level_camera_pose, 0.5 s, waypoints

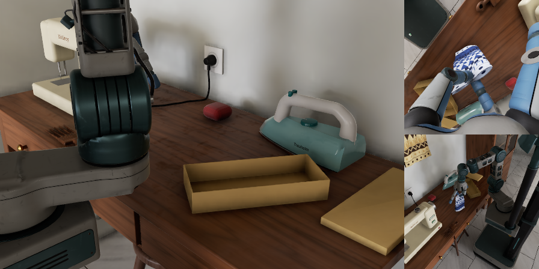R -177 282 975, 12 99 12, 72 -17 67, 1, tips 0 -9 157, 122 0 140, 0 11 157, -114 0 145. Camera 488, 0 40 92, 100 1 0
R456570494512599512572483567001t500500500i500500500m500500500r500500500

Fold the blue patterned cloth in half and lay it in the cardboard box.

R475559493511599507577487562000t500507496m500493497
